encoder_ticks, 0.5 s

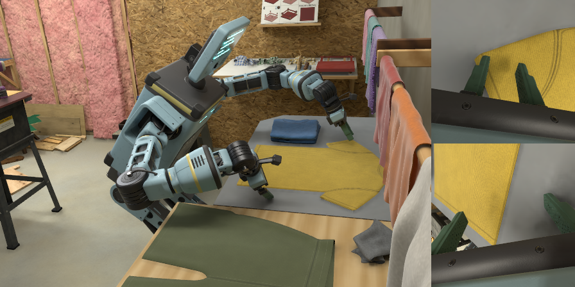R joints 82 76 -36 109 120 -74 3, 482 -312 890, 15 70 -70, 46 -67 -58, 110. L joints 136 24 -100 72 77 -69 55, 732 156 880, 50 2 -86, 4 -100 0, 38. Torso joints 277. Base. Camera 756 -1480 1512, -32 87 -38, 95 32 -7
2981,2912,1638,3289,3410,1206,2084,110,3592,2316,914,2867,2919,1263,2670,38,277,0,0,2048

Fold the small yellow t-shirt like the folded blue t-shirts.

3043,2873,1647,3281,3393,1121,2098,102,3591,2316,913,2867,2918,1264,2671,38,277,0,0,2048
